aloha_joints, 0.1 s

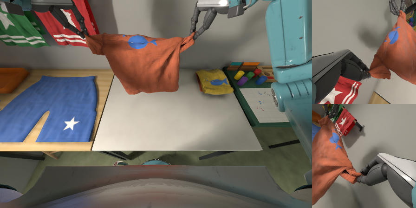R joints 74 32 -32 104 59 -85 14, 575 -144 1158, 24 16 -96, 79 54 28, 0, tips 16 37 125, 22 51 126, 7 51 126. L joints 71 48 -25 96 75 -81 -3, 577 273 1160, 22 -16 -96, -79 55 -28, 0, tips 15 -37 125, 21 -51 126, 4 -48 125. Torso joints 304. Base. Head 0 57. Camera 140 0 1345, 54 0 -84, 0 -100 0
[1.240, 0.832, -0.443, 1.673, 1.314, -1.416, -0.053, 0.00, 0.015, -0.037, 0.125, 0.021, -0.051, 0.126, 0.004, -0.048, 0.125, 1.290, 0.564, -0.565, 1.807, 1.031, -1.479, 0.245, 0.00, 0.016, 0.037, 0.125, 0.022, 0.051, 0.126, 0.007, 0.051, 0.126, 0.304, 0.000, 0.000, 0.000, 0.000, 1.000]

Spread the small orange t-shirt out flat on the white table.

[1.272, 0.774, -0.469, 1.586, 1.269, -1.376, -0.094, 0.00, 0.020, -0.075, 0.107, 0.019, -0.028, 0.114, 0.005, -0.037, 0.119, 1.289, 0.549, -0.563, 1.716, 1.015, -1.410, 0.178, 0.00, 0.019, 0.073, 0.107, 0.017, 0.025, 0.113, 0.005, 0.038, 0.119, 0.304, 0.000, 0.000, 0.000, -0.003, 1.000]
